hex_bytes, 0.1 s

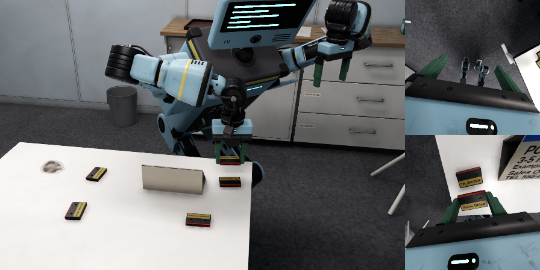R 92 590 975, 0 100 0, -100 0 -4, 61. L 414 409 1173, 0 100 0, -84 0 -54, 110. Camera 652, 1 46 89, 100 -2 0

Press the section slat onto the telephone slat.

80680481E80080080094F800800800800800800000
